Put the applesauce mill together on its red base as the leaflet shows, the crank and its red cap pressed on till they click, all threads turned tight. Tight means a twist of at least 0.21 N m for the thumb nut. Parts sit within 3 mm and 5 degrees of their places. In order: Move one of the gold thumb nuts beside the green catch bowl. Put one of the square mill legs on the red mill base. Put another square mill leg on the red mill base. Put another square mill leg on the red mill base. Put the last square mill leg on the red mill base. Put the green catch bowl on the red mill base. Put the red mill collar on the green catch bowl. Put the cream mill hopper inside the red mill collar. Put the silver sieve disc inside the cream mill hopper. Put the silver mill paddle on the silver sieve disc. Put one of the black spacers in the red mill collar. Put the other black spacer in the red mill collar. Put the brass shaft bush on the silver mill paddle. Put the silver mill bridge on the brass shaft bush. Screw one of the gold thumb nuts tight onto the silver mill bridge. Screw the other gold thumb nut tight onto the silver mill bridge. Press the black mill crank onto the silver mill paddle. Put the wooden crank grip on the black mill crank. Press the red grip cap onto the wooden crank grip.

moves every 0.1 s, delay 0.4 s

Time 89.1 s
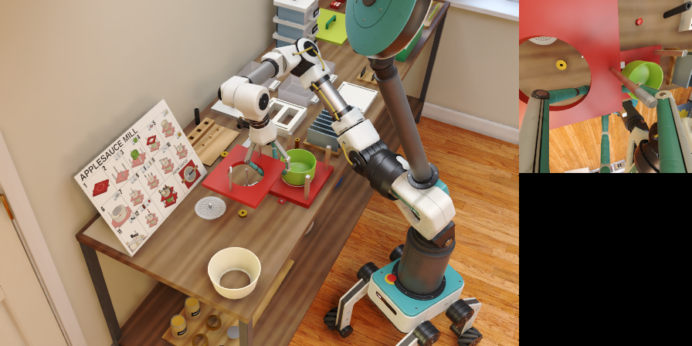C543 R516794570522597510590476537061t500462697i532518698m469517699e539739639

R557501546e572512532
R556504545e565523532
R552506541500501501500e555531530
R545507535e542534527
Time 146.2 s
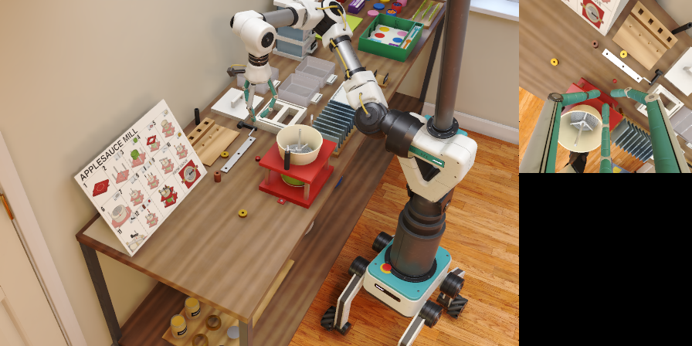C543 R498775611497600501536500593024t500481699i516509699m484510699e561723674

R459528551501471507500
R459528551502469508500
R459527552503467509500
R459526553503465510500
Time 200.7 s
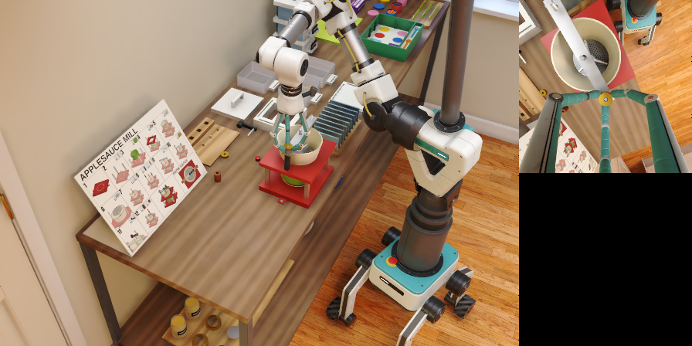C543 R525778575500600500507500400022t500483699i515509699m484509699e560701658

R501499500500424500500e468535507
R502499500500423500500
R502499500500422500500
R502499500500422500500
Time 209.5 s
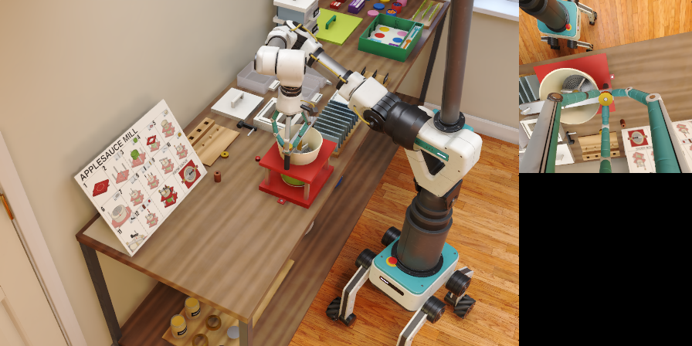C543 R524778575500600500411500455026t500481700i517510699m483510699e531734659

R501499500500566500500t500510497i490494496m514492496
R502499500500576500500t500510497i487495496m513490496e503498503
R502499500500580500500i486496496m511490496
R502498500500582500500m511489495
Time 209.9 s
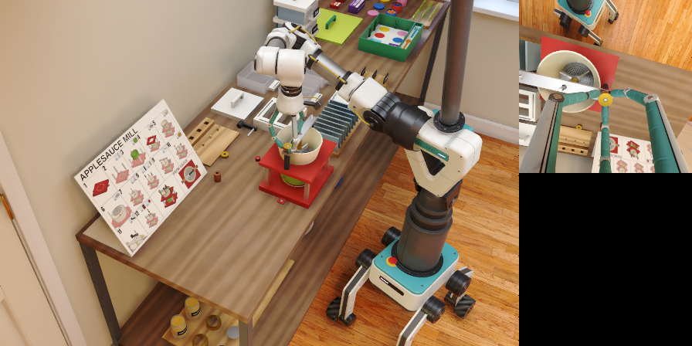C543 R525778575500600500425500434025t500482700i516509700m482510700e530736659

R502499500500582500500i486497495
R502499500500582500500
R502499500500582500500e505496503
R502498500500583500500
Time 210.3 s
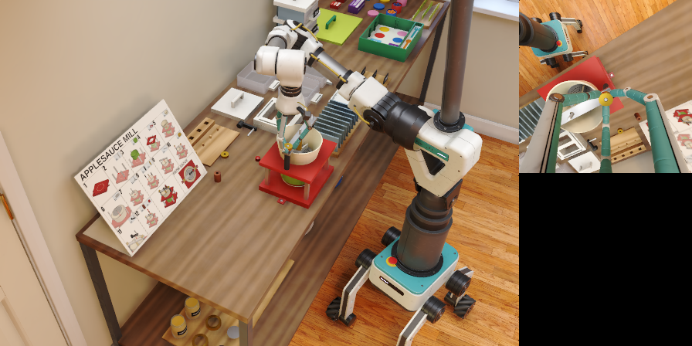C543 R525778575500600500400500508022t500484699i515508699m484510700e531734659

R502498500501583500500
R502499500501582500500
R502499500501582500500t500510497i486496496m513489495e507492503
R502499500500582501500
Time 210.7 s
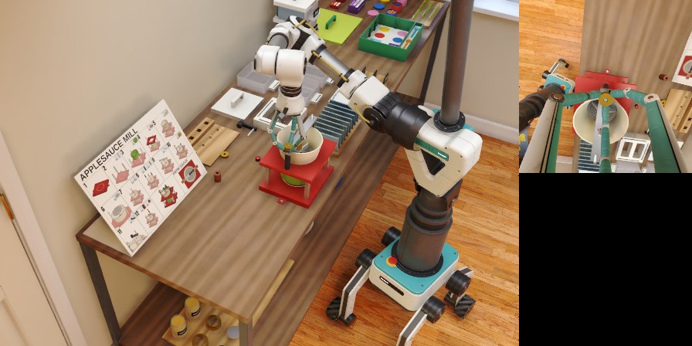C543 R525778575500600500444500583022t500484699i515508699m483510700e533731660

R502499500500582501500i485496495m514488494
R502498500500582501500
R502498500500582500500
R501499499500583500500e513484501
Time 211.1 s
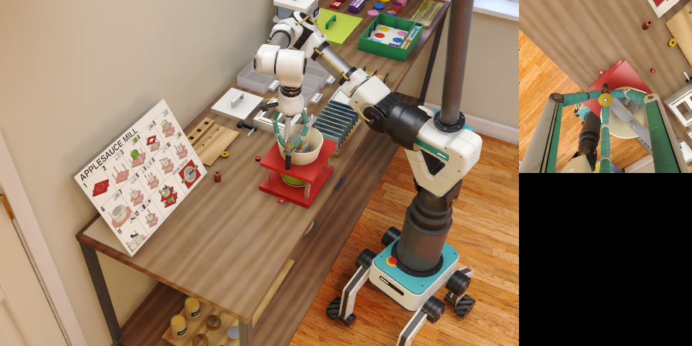C543 R525779575500600500530500595022t500484699i514508699m483509700e536727661

R501499499500583500500
R501498499501582500500t500507498i490499497m510492496
R501498500500582500500
R502499500500582500500i490498497m511491496
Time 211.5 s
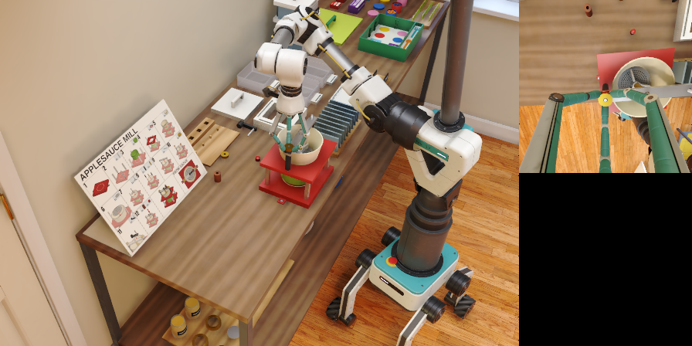C543 R525779575500600500593500536022t500484699i514509699m483509700e540722662

R502499500500582500500e525474497
R502498500500582500500
R501499500500583500500
R501498500500579500500e531469489
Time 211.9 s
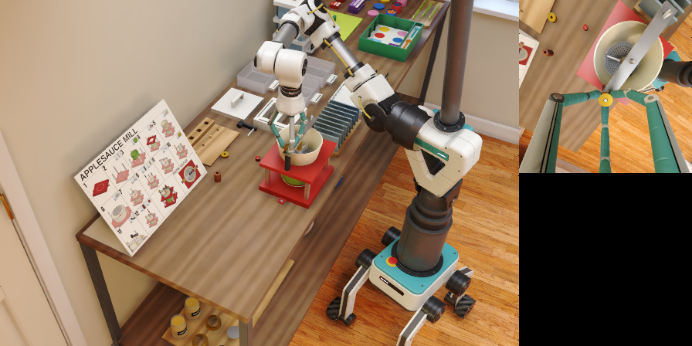C543 R524779575500600500586500450022t500484699i514509699m482509700e546715661

R501498500500558500500
R501498500500533500500
Rm513492496
hold
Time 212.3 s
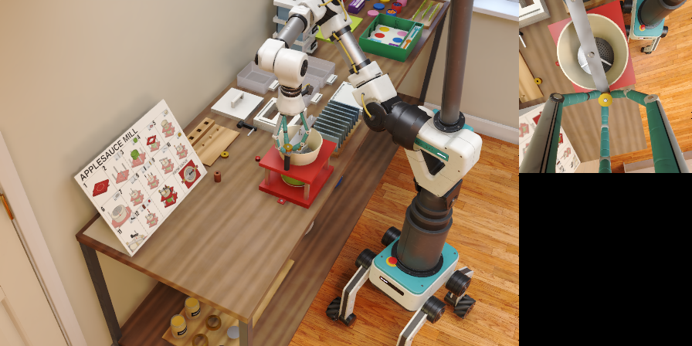C543 R525779575500600500514500401022t500484699i514509699m482509700e555705660

hold
hold
R501498499500498500500t500505499i493498498m510494497
R501498499500493500500t500502499i498499499m503498499
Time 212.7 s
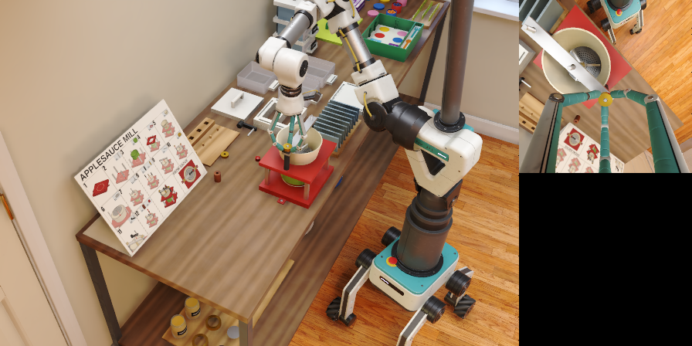C543 R525779575500600500476500403022t500483699i514509699m482509700e561699657

R501499499500472500500t500499500i501500500m499500500
R502499500500450500500t500499500i501501500m499501500
R502499500500432500500t500499500i502501500m499501500
R501499500500423500500t500498500i502502500m499502500
R501499500500420500500t500497500i503502500m498502500e465538509
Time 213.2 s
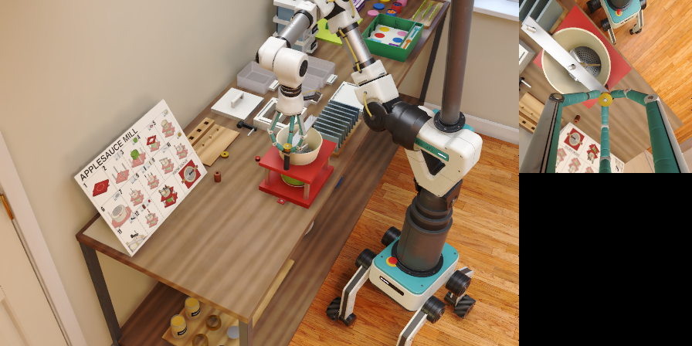C543 R525779575500600500477500403023t500483699i514509699m482509700e561699657

R501499500500419500500i502501500m499501500
R501499500499419500500t500499499
R502499500499418500500m501500500
R502498500499418500500i501500500
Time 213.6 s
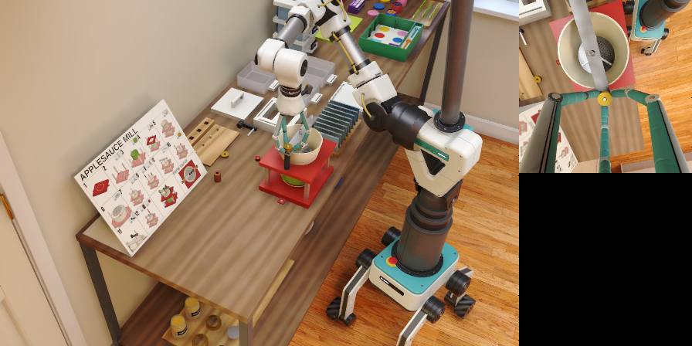C543 R525779575501600500538500408028t500480700i516511699m480510700e553707660

R502498500500418501500
R502499500500418501500t500500501m501500500
R502499500500419501500e483523499
R501499500500419500500i501500500
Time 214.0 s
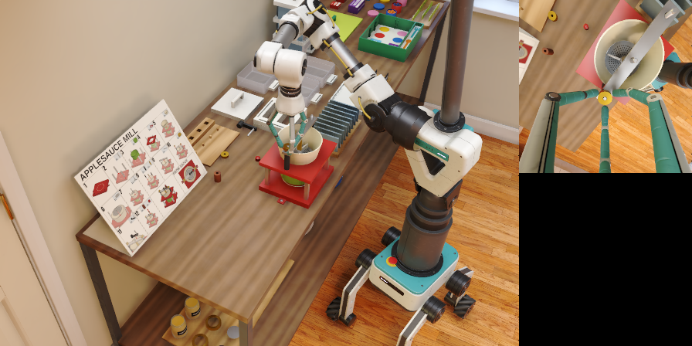C543 R525779575501600500596499472032t500478699i518512699m479511700e544717662

R501499500500418500500
R501498500500418500500
R502498500500418500500
R502498500500418500500
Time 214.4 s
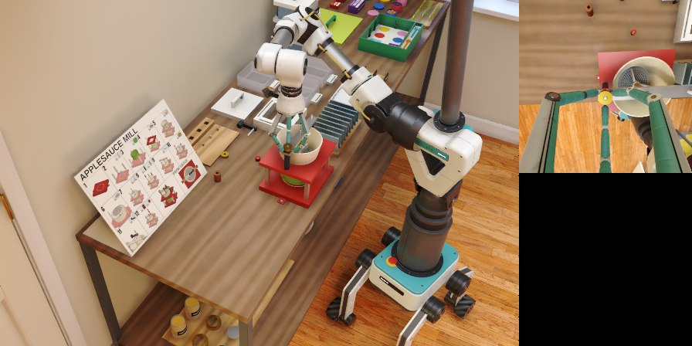C543 R525779575500600500582500557032t500477700i519512699m480511700e539723661

R502499500500418500500
R501499500499418500500e490517498
R501499500499418500500
R501499500500418500500
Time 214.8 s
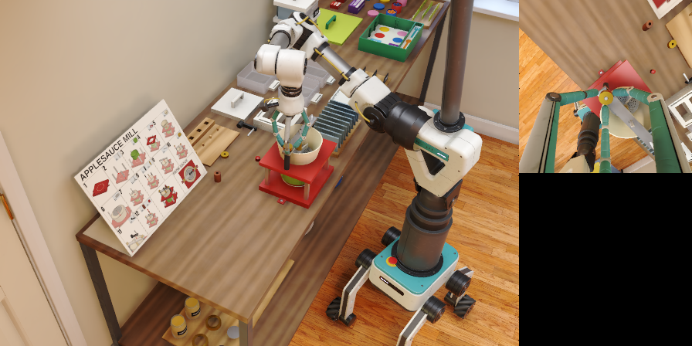C543 R525778575500600500507500600033t500478700i520512699m480511700e535728661

R502499500500419500500
R502498499500419500500
R502499500500418500500t500503500i498499501m504498500
R501499500500418500500t500506500i496498501m506497500e493512498
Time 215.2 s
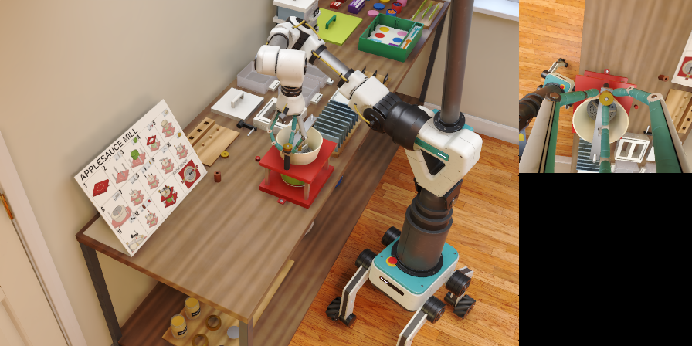C543 R525779575500600500426500568033t500478700i520512699m480511700e533732660

R502499500500422500500i496497500
R502498499500443500500t500506500i495496499m500500499
R502498499500471500500t500501500i494496500m500501499
R501499500500511500500t500502499i498499499m505498498
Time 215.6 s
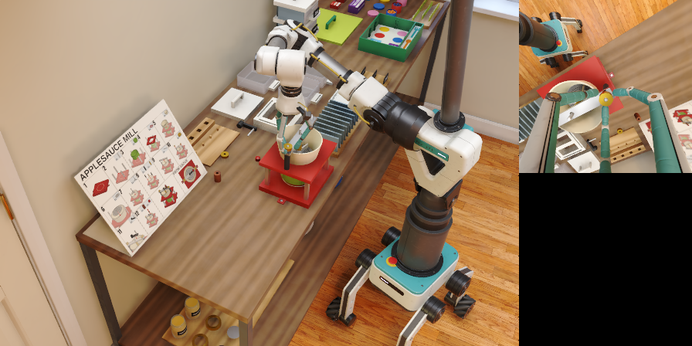C543 R525779575500600500401500486031t500478700i519512700m481511700e531734659

R501499500500544500500t500506498i494496498m512494497
R501499500500566500500t500510497i491495496m515492496
R502499500500576500500t500510497i489497496m511492496e503499503
R502499500500580500500i488498496m510491496
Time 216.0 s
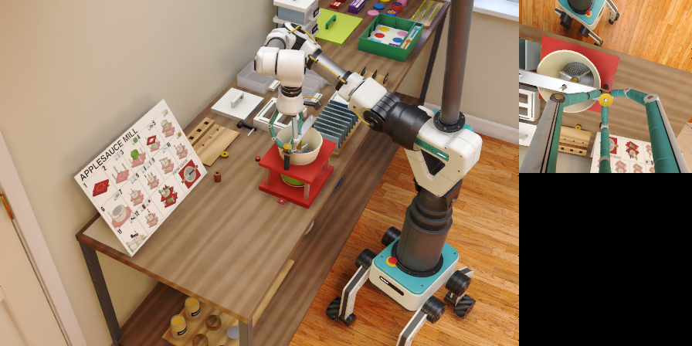C543 R525779575500600500432500427025t500483700i515509700m481510700e530736659

R502499500500582500500m510490496
R502498500501582500500
R502498500501582500500
R502498500500582500500e505495503
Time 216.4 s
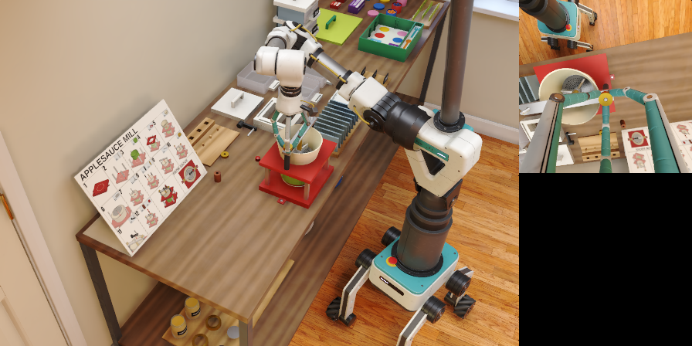C543 R524779575500600500403500475022t500483700i516507700m484510700e531734659

R502499500500582501500i488498496m510489496
R502499500500582500500
R502499500500582500500e506494503
R502499500500583500500
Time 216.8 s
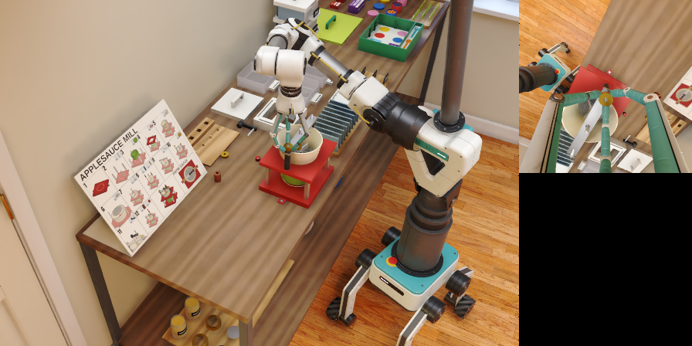C543 R525779575500600500419500559022t500484699i515508700m484510700e533732660

R502499500501583500500t500509497i487497496m512489495
R502498500501582500500t500508497i489498497m510489496
R502498500501582500500t500509497i488498497m511489496e510488502
R502498500500582501500i487497496
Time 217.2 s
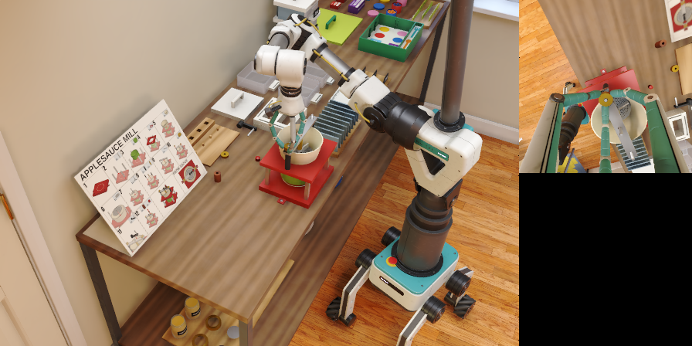C543 R525779575500600500496500600022t500484699i515508699m483509700e535729661

R501499499500582501500i489498497m511490496
R501498499500582501500
R502499500500583500500e516482501
R502499500500583500500
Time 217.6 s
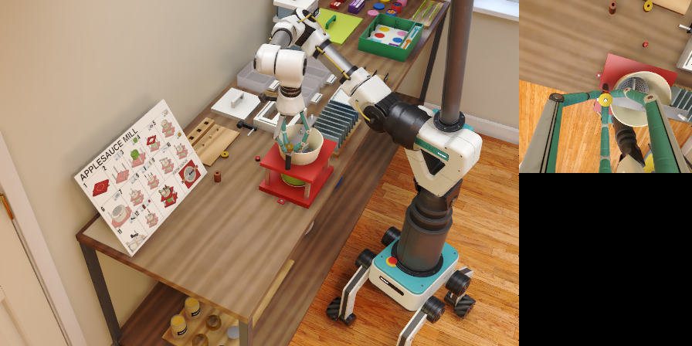C543 R525779575501600500575499566022t500483699i514508699m483508700e538724661

R501499500500582500500
R501498499501582500500
R501499500501582500500
R501499500500582500500e529469492
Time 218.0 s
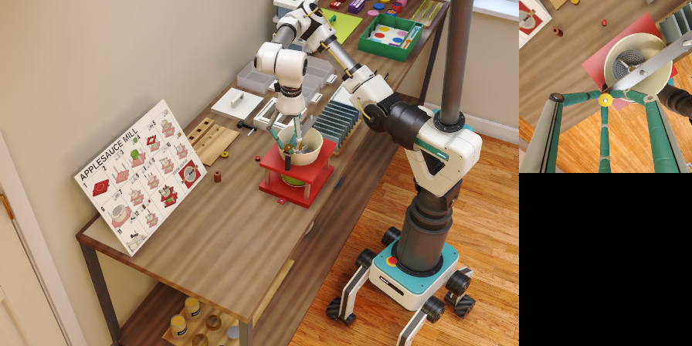C543 R525779575500600500598500482022t500484699i514509699m482508700e543718662

R501498500500578500500
R501498500500558500500
hold
Ri491497497m512491496
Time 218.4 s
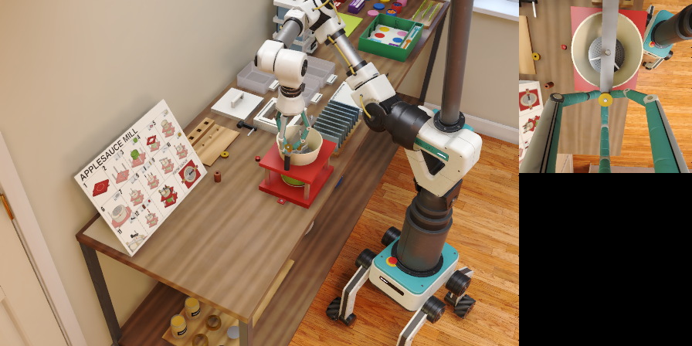C543 R525779575500600500557500418022t500483699i514509699m482508700e551709660

hold
hold
hold
R502499500500499500500t500506498i493498498m510493497
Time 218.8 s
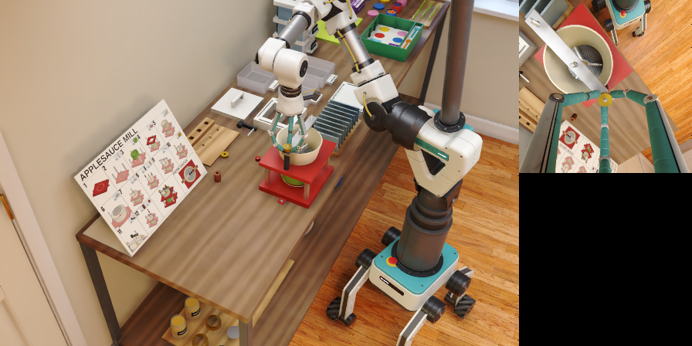C543 R525779575500600500480500402022t500483699i514509699m482508700e560700657

R502499500500493500500t500502499i498499499m503498499
R502499500500473500500t500499500i501500500m499500500
R501499500500451500500t500499500i501501500m499501500e474527510
R501499499500435500500t500499500i502501500m499501500
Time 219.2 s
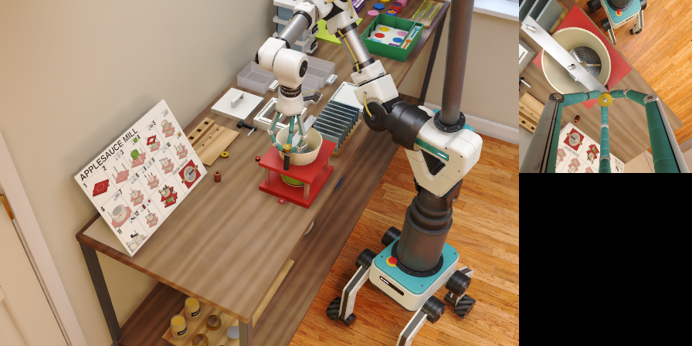C543 R524779575500600500476500403022t500483699i514509699m482508700e560700657

R501499499500427500500t500499500i502502500m499502500
R502498500500424500500t500496500i504502500m497503500
R502498500500422500500t500496500i504502500m499502500
R502499500499422500500i503501500m501501499
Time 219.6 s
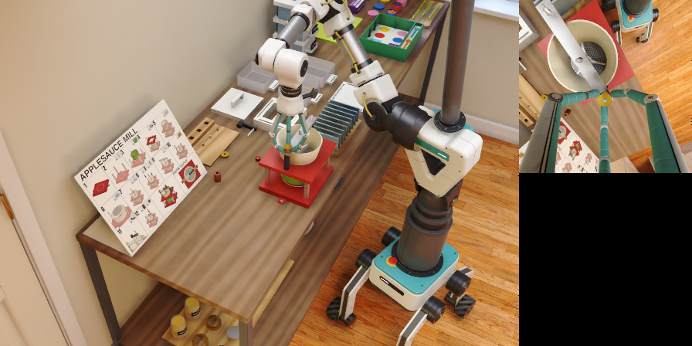C543 R525779575500600500508500400026t500481700i515509699m480509700e557703659

R501499500500422500500
R502499500500422500500e477529502
R501499500500422500500t500501500
R502499500500422500500
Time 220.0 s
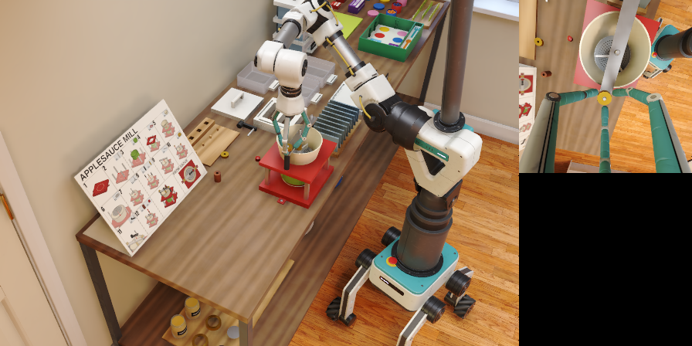C543 R525779575500600500579500439034t500476700i519512699m478511700e548713661

R501499500499422500500
R502498500499422500500
R501498500499422500500
R501499500500422500500
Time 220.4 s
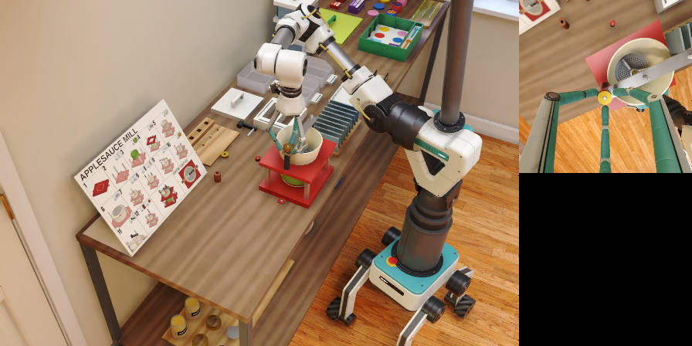C543 R525779575500600501598500519034t500476700i520512700m480511699e541721661

R502499500500421500500
R502499500500421500500e489517499
R502499500499421500500
R501499500499422500500
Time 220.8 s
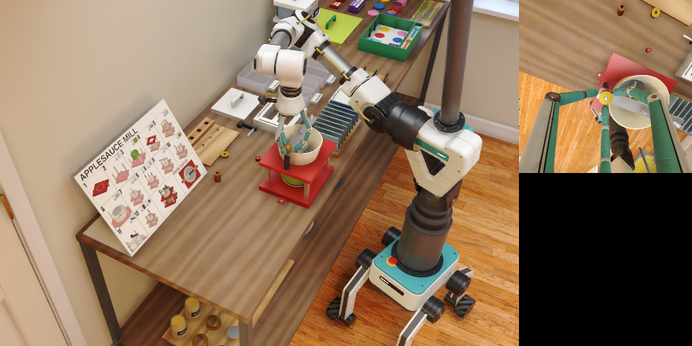C543 R524779575500600500559500581034t500477700i520512700m480511699e537726661

R501499500499422500500
R502498500500422500500
R502498500500422500500
R502499500500422500500
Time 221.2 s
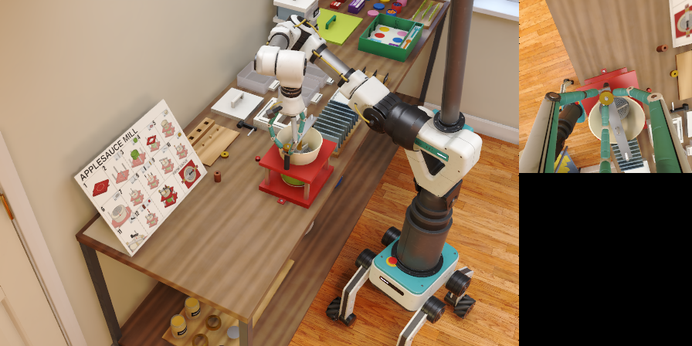C543 R525779575500600500467500594034t500477700i520512700m480511699e534730660

R501499500500422500500e493512499
R501499500499421500500
R501499500499425500500
R502499499500445500500
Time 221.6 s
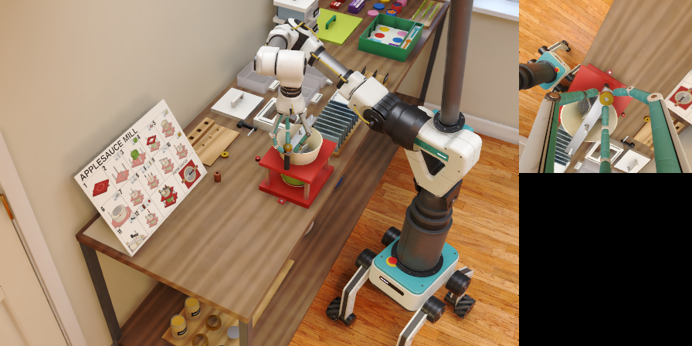C543 R525779575500600500407500537034t500477700i520512700m480511699e532733660

hold
hold
R502498500500495500500
hold
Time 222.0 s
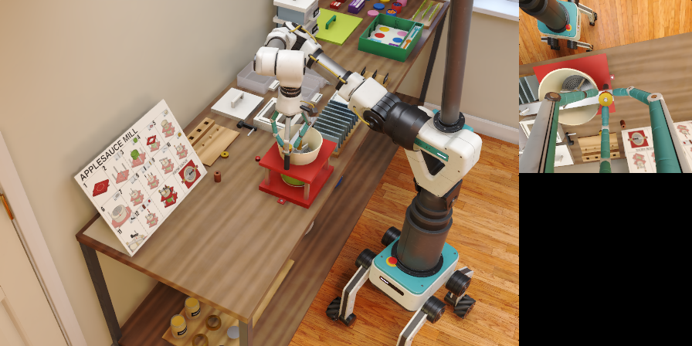C543 R524779575500600500410500456034t500477700i520512700m480511699e530735659

hold
hold
R500499500500490500500t500501500m501500500
R500499500500481500500t500505498i494496498m506497498
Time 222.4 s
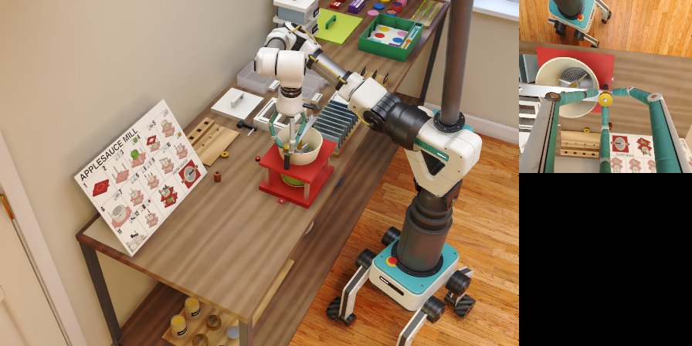C543 R525779575500600500420500440034t500477700i520512700m480511699e530735659

R500499500500481500500t500502500i498499500m502499500
Rt500504500i497498500m503498500
Rt500498501i498499501m499501501
Rt500502499i497498499m504498499
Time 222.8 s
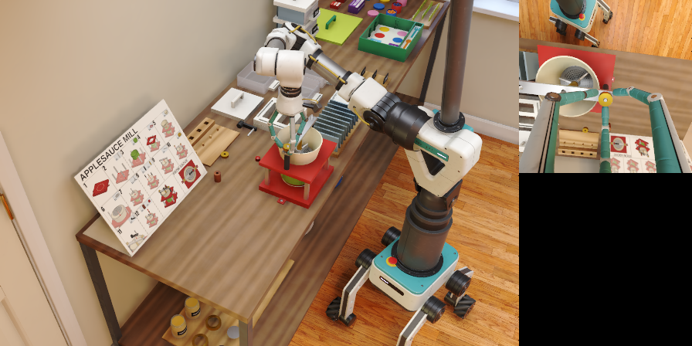C543 R524779575500600500423500436033t500478700i520512699m480511699e530736659

Rt500508498i491495497m510495497
Rt500509497i490494496m512494496
Rt500510497i487493495m513493495
R502498500500504501500t500511496i485491494m516492494
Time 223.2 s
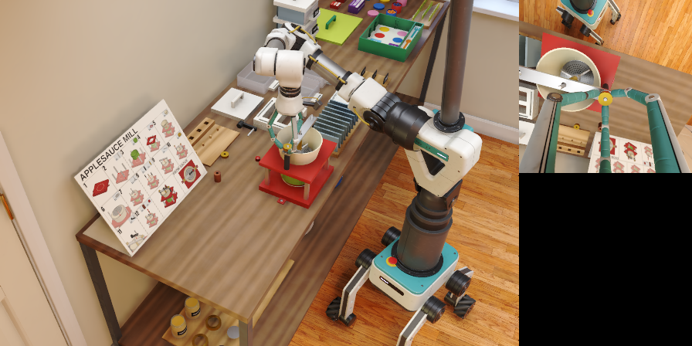C543 R524779575501600500432500426027t500479699i516509699m482510699e530736659

R501498500500523501500t500512496i483490494m517491494
R502498500500546500500i483490493e501501502
R502498500500564500500t500513496i482490493m517490493
R502498500500573500500i481490493
R502498500500576500500i480490492m518489493
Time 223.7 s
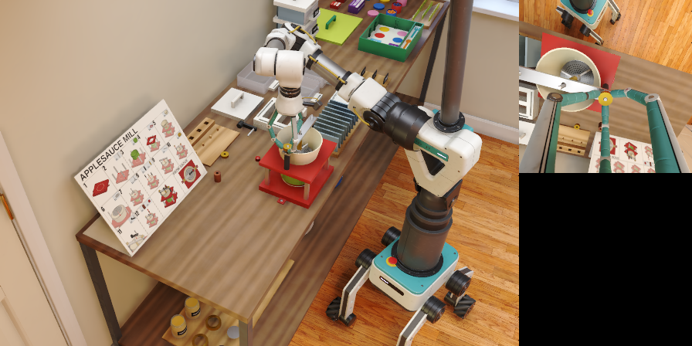C543 R524779576500600500431500428022t500482698i515508699m484509699e530736659

R502498499500577500500t500514496e503498503
R501498499500578500500i479490492m519489493
R501498500500578500500t500514495i479489491m520489492
R501498500501578501500t500515495
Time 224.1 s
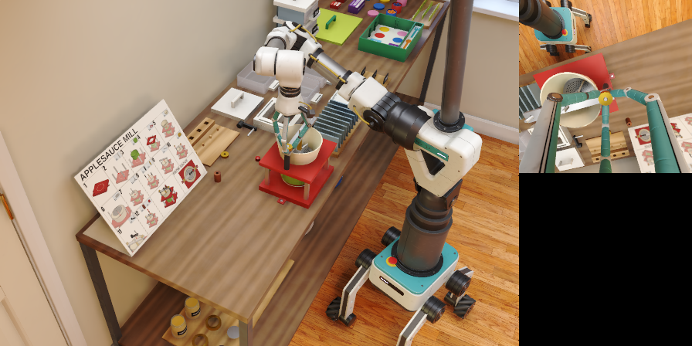C543 R524779576500600500401500486022t500482698i515508699m485509698e531735659

R502498500501578501500i478488491m521488491e505495503
R502498500501577500500
R502498500500577500500
R501498500500578500500t500516495i476487490m522487491
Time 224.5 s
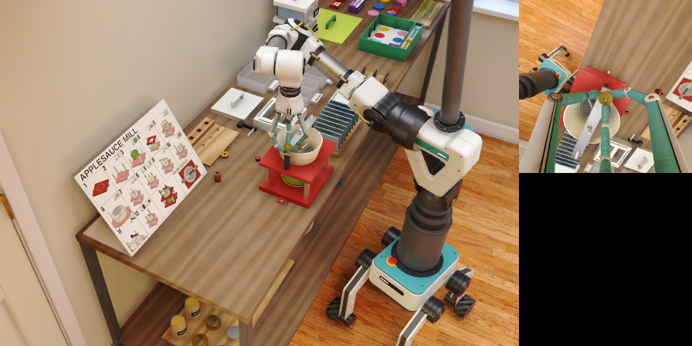C543 R524779575501600500424501565022t500483698i515509698m485509699e532733660

R501498500500578501500m523487490
R502498500500578500500t500517494e507492503
R502498500500578500500i475487489m524487490
R502498500500578500500
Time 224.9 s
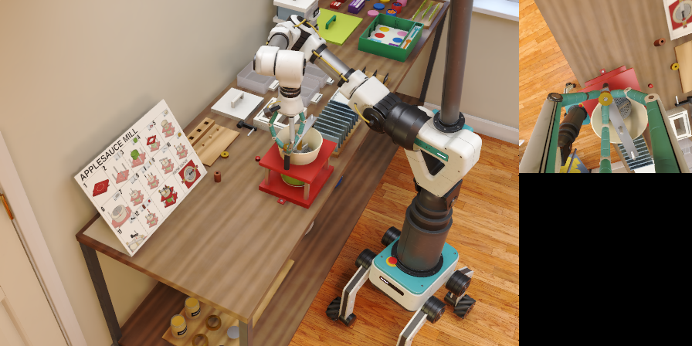C543 R524779575500600500498500600022t500483698i515509698m485509699e534730661

R502498500501578500500
R502498500501577500500e511486501
R501498500501574500500
R501498500500554500500
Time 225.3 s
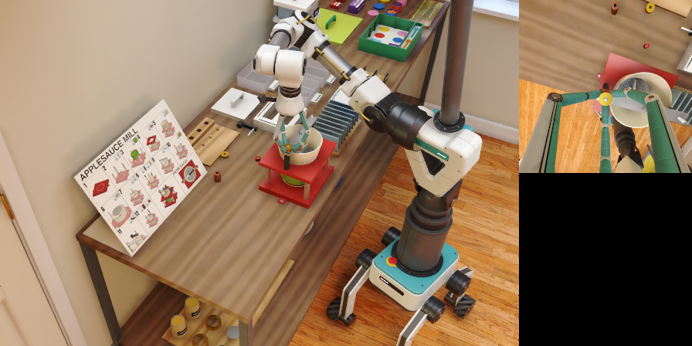C543 R524779575500600500574500568022t500483698i515509698m485509699e537726661

Ri475489490m522486490
R502498500500514501500
hold
Ri472491489m520483490
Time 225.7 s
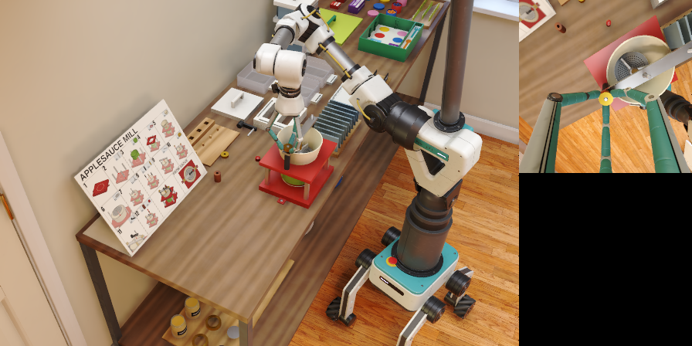C543 R524779575500600500600500492022t500483698i516508699m486510698e541721662

hold
R502498500500500500500
hold
Rt501517494i471492489m519482490
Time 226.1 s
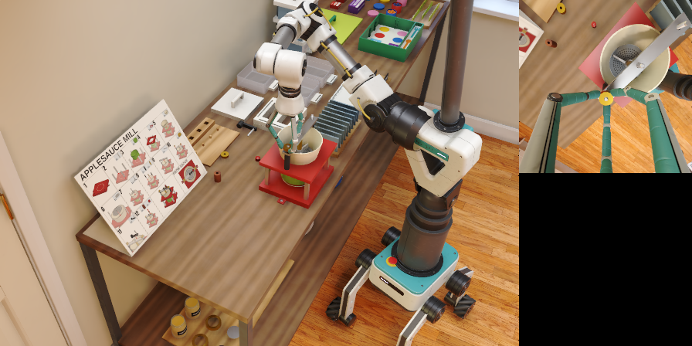C543 R524779575500600500597500474022t500483698i517507699m487511698e543719662

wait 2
R502497500
hold
Rt501517494i471492489m519482490
hold
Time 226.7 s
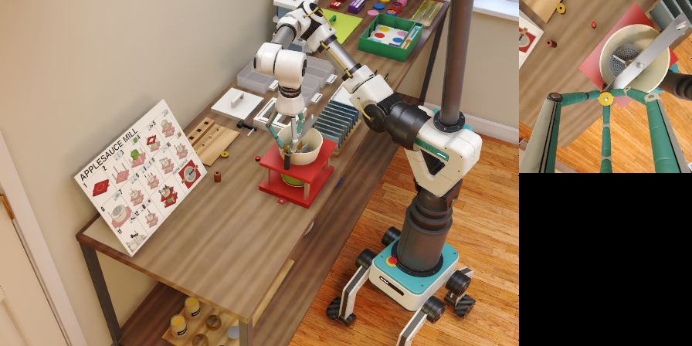C543 R524779576500600500597500474022t500483698i516508699m486510698e543719662

hold
R502498500500517500500
R502498500500531500500
R502497500500530500500
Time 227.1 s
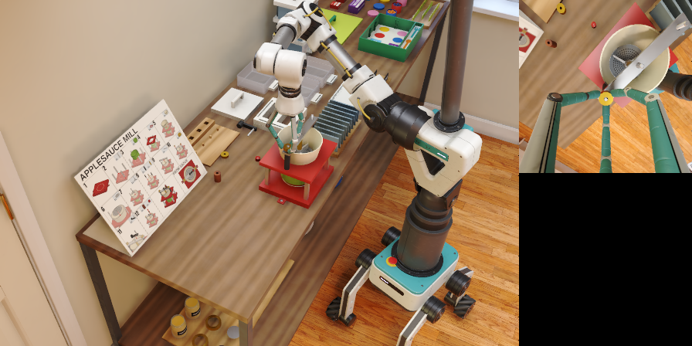C543 R524779576500600500597500474022t500483698i516508699m486509698e543719662

R502498500500520500500
hold
Rt501516494i473494489m522481489
Rt501516495i473495490m522480489
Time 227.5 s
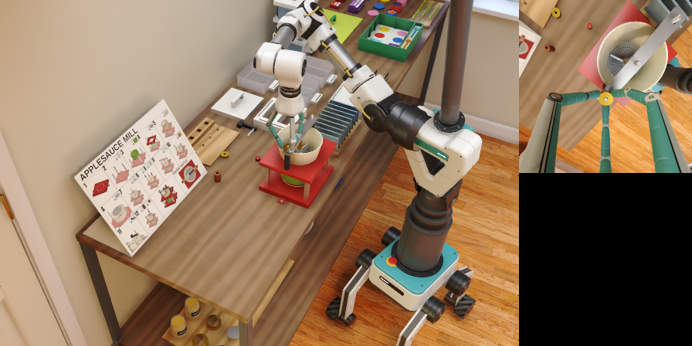C543 R524779576500600500592500462022t500483698i515509699m486509698e544718662

hold
R502497499500503500500
R502497499500517500500
R502498499500530500500t501516495i472496490m522479489e506494500
